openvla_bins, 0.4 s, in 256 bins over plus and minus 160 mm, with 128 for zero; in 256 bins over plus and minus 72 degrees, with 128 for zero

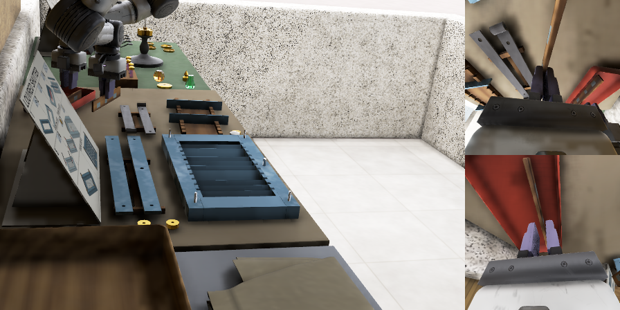R -517 -226 1954, -10 93 35, 97 17 -19, 16. L -361 -178 1777, -9 93 36, -97 -17 19, 5. Base. Camera 1412, 9 -93 -36

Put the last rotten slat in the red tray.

207 111 137 125 156 138 64 121 125 133 128 128 128 0 128 128 128
